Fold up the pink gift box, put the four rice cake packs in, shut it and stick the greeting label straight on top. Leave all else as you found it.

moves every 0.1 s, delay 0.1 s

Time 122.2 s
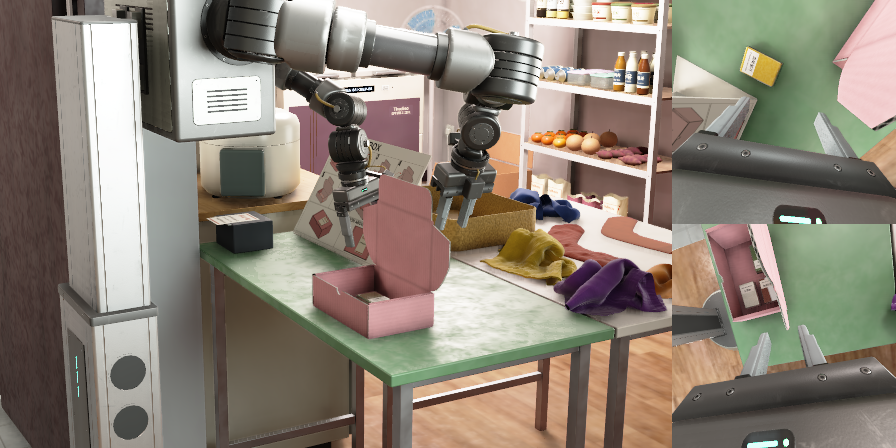C514 R555625728482593531589502545039e566543648 L521655817517598501428514432091e458553837

L541507509500513502500
L527504506500508501500
L513502504
L504501502501501500500
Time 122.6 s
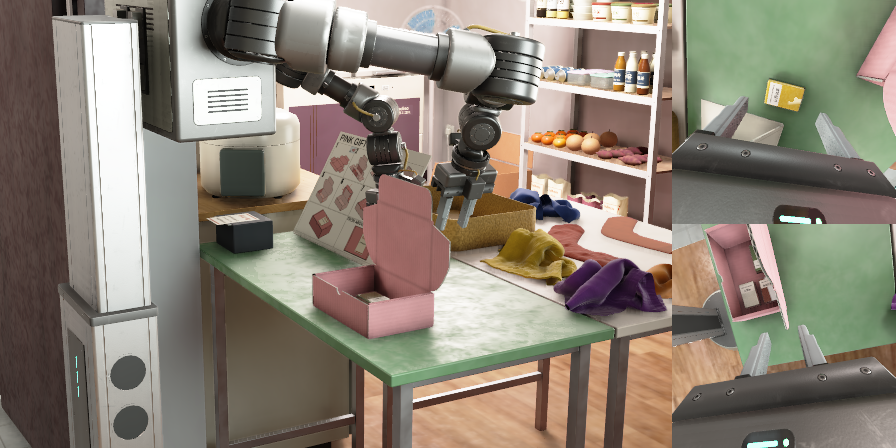C514 R555625728482593531589502545039e566543648 L536658820514599498417510446095e474555824

hold
hold
hold
L499509499
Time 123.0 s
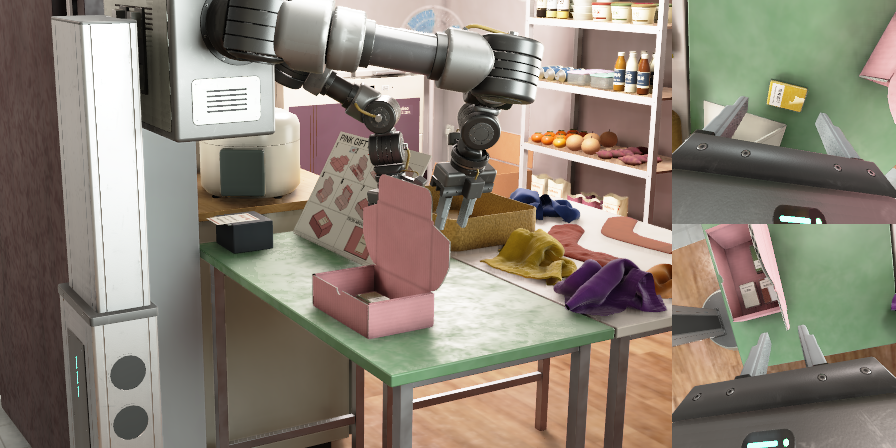C514 R555625728482593531589502545039e566543648 L537658820514599498417511446095e476555822

L499518499
L499526500500499500500
L500529500500499500496
L500529500
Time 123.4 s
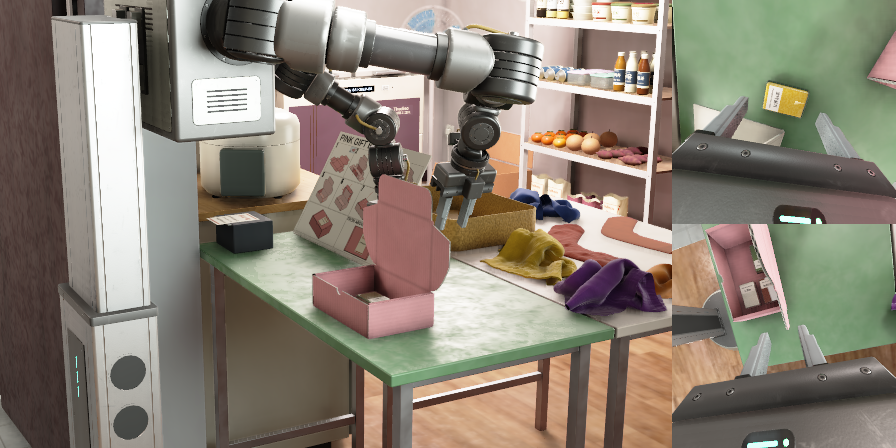C514 R555625728482593531589502545039e565543648 L536666820514599498417511445095e477559819

L500526500500500500497
L500520500
L500515500
L501508500
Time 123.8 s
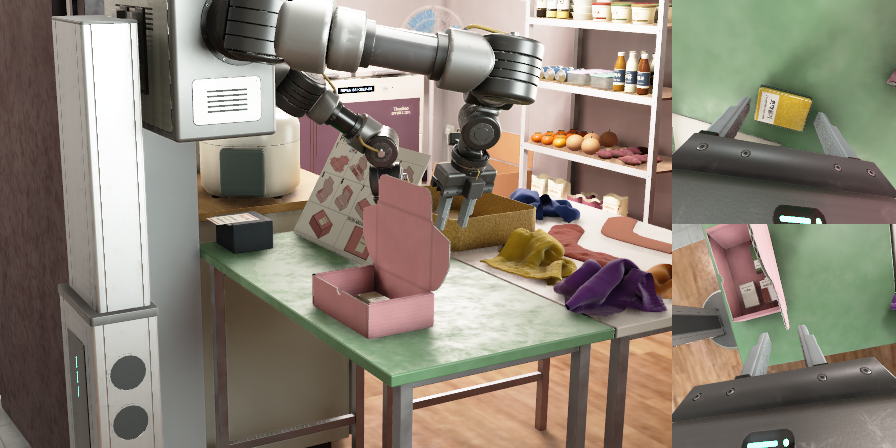C514 R555625728482593531589502545039e566543648 L536676820513599498417510445090e479568809

hold
hold
L499500501500500500497
hold
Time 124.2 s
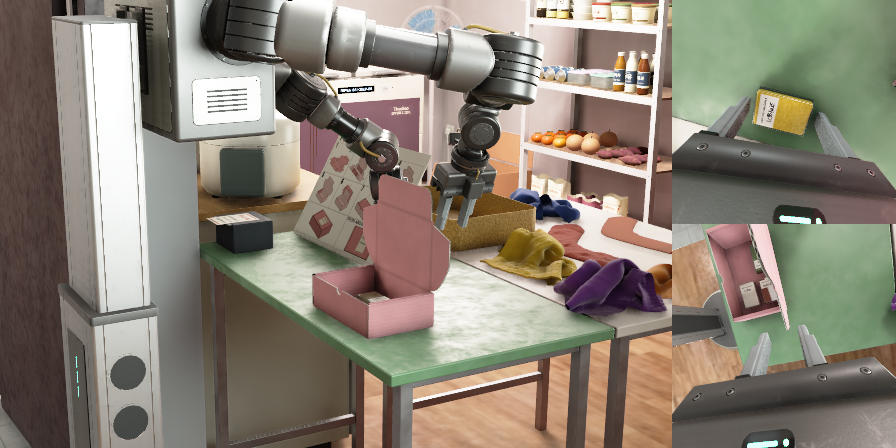C514 R555625728482593531589502545039e566543648 L537678820514599498417510445090e480570806

L500500500500500500497
L500499500
L500499500500500500497
hold
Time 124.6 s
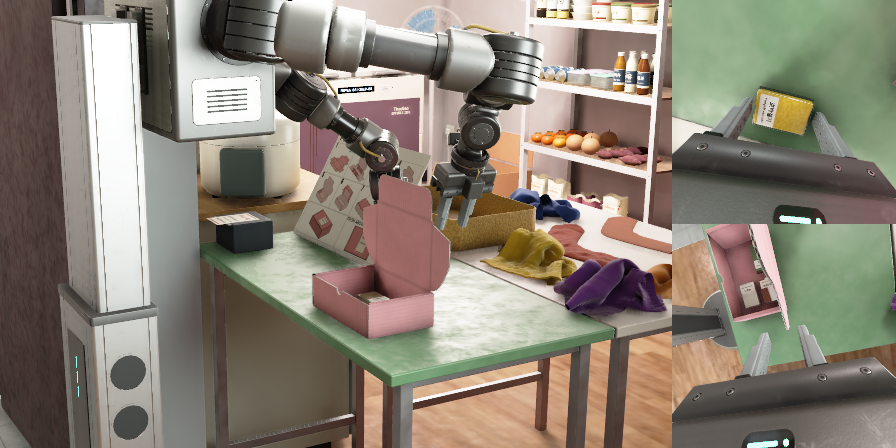C514 R555625728482593531589502545039e566543648 L537677820514599498417510445081e480570807

L500500500500500500497
hold
L500500500500500500497
hold
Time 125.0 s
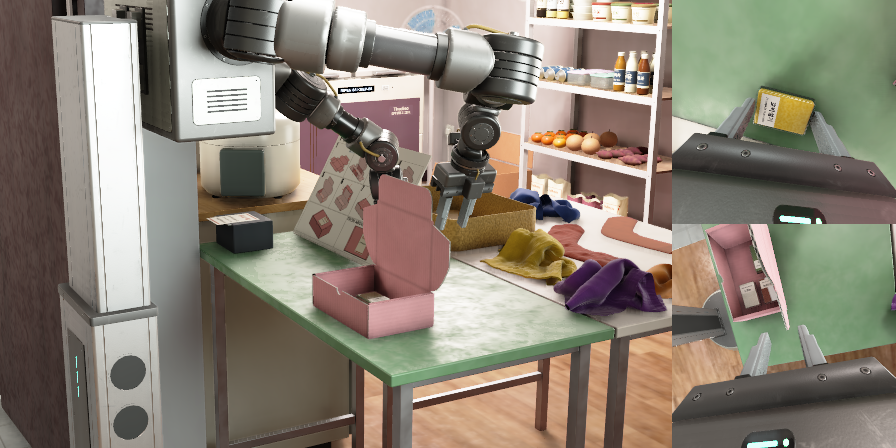C514 R555625728482593531589502545039e566543648 L537677820514599498417510445075e480570807

L499500499500500500497
hold
L500500500
L500500500500500500497
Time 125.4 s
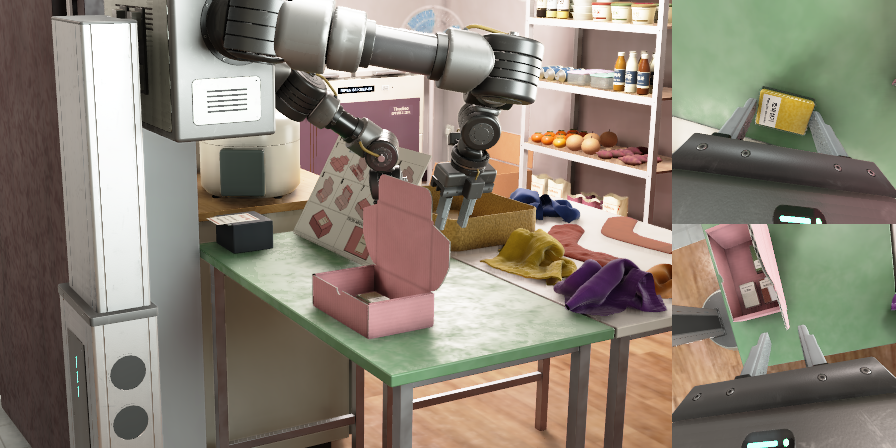C514 R555625728482593531589502545039e566543648 L537678820514599498417510445073e480570807

L500500500
L500500500500500500497
hold
L500500500500500500497
L499493500
L498481500
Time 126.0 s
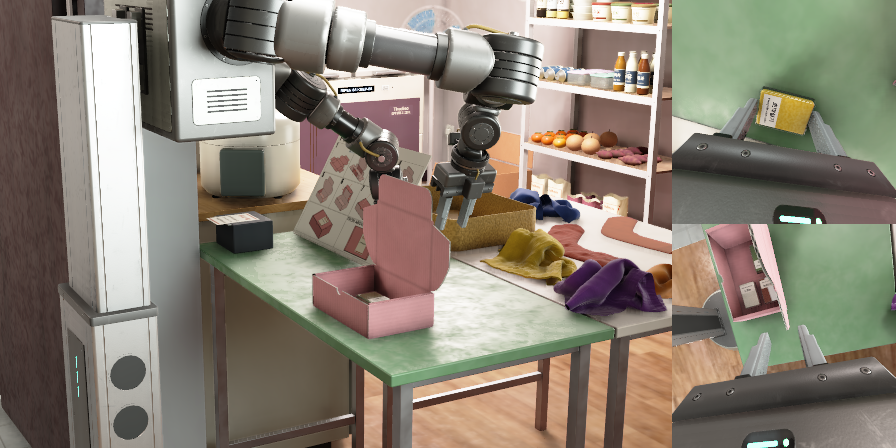C514 R555625728482593531589502545039e566543648 L537678820514599498417511445072e480570807

L497467500
L495455499500500500497
L493456499
L491467498
